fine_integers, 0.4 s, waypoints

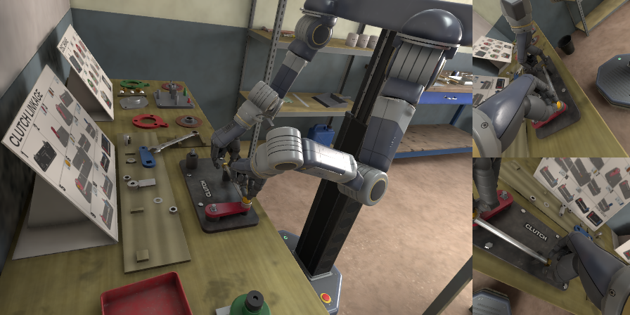R 435 5 45, -9 1 -100, 100 -2 -9, 13, tips 15 27 124, 15 66 125, 6 44 74, -10 40 66, -21 39 59. L 434 184 71, 0 -2 -100, 2 100 -2, 0, tips 15 -41 123, 24 -55 126, 6 -53 122, -10 -41 60, -22 -41 54. Base. Camera 743 694 527, -38 -77 -51, -92 36 15
43507,468,4503,-21915,-21536,817,1335,1478,2675,12422,1550,6649,12512,629,4370,7404,-985,3997,6595,-2145,3900,5945,43373,18416,7082,288,31363,-354,0,1457,-4091,12271,2400,-5490,12571,566,-5315,12167,-1002,-4123,6003,-2176,-4074,5396,0,0,0

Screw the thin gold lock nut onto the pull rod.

43461,449,4440,-24111,-23560,-4389,1304,1473,2713,12415,1499,6582,12505,624,4382,7427,-988,4000,6566,-2089,3916,5882,43440,18425,6288,272,31422,-342,26,1607,-4379,12244,2311,-5100,12430,608,-5624,12457,-1013,-4118,6016,-2137,-4079,5396,-8,7,-2
